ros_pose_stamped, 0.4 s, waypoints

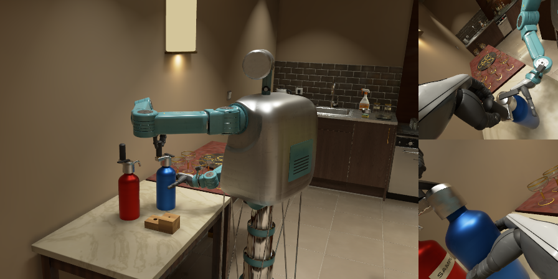R 455 172 984, 38 89 -24, 92 -40 0, 91, tips 16 -7 124, 22 99 126, 5 97 127. L 458 219 1191, 0 0 -100, -38 93 0, 29, tips 16 -25 124, 24 -68 125, 6 -69 125. Base. Camera -866 1311 1668, 65 -71 -25, -73 -68 3
right_pose: {position: {x: 0.4547, y: 0.1718, z: 0.9840}, orientation: {x: -0.658, y: -0.433, z: -0.515, w: 0.339}}
right_gripper: {position: 0.0905}
right_thumb: {thumb_x: 0.0164, thumb_y: -0.0074, thumb_z: 0.1243}
right_index: {index_x: 0.0217, index_y: 0.0992, index_z: 0.1262}
right_middle: {middle_x: 0.0048, middle_y: 0.0970, middle_z: 0.1268}
left_pose: {position: {x: 0.4575, y: 0.2190, z: 1.1911}, orientation: {x: 0.193, y: -0.981, z: -0.001, w: 0.001}}
left_gripper: {position: 0.0286}
left_thumb: {thumb_x: 0.0159, thumb_y: -0.0248, thumb_z: 0.1242}
left_index: {index_x: 0.0238, index_y: -0.0680, index_z: 0.1254}
left_middle: {middle_x: 0.0061, middle_y: -0.0689, middle_z: 0.1251}
base: {forward: 0.0000, left: 0.0000, turn_left: 0.000}

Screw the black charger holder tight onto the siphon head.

right_pose: {position: {x: 0.4546, y: 0.1700, z: 0.9807}, orientation: {x: -0.659, y: -0.433, z: -0.514, w: 0.338}}
right_gripper: {position: 0.0754}
right_thumb: {thumb_x: 0.0130, thumb_y: 0.0279, thumb_z: 0.1264}
right_index: {index_x: 0.0205, index_y: 0.0787, index_z: 0.1290}
right_middle: {middle_x: 0.0046, middle_y: 0.0785, middle_z: 0.1263}
left_pose: {position: {x: 0.4555, y: 0.2193, z: 1.1900}, orientation: {x: 0.443, y: -0.897, z: -0.002, w: 0.002}}
left_gripper: {position: 0.0284}
left_thumb: {thumb_x: 0.0164, thumb_y: -0.0257, thumb_z: 0.1242}
left_index: {index_x: 0.0238, index_y: -0.0689, index_z: 0.1254}
left_middle: {middle_x: 0.0061, middle_y: -0.0690, middle_z: 0.1252}
base: {forward: 0.0000, left: 0.0001, turn_left: 0.000}
